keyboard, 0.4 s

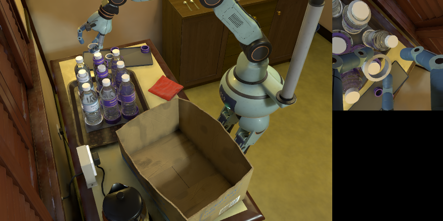R -306 726 1052, -53 85 -5, -48 -25 84, 48, tips 0 -32 146, 26 15 145, -29 17 146. Base. Camera 1021, 0 73 69, 100 0 0

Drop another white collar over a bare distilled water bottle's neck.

> d2 f10 s95 q6 j1 x15
